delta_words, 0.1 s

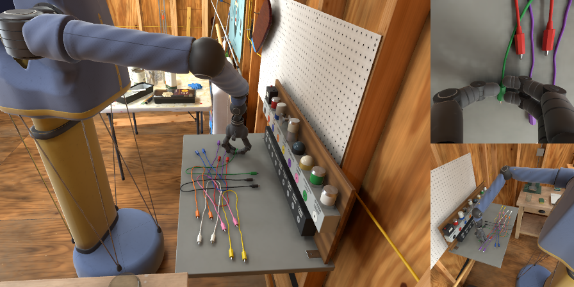R 117 830 1194, 2 100 6, -95 0 33, 5, tips 0 -16 159, 15 10 160, -15 14 160. Base. Camera 837, 1 54 84, 100 -1 0

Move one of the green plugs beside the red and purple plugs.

R left 1 up 1 open 13t500493500i500511500m500507500
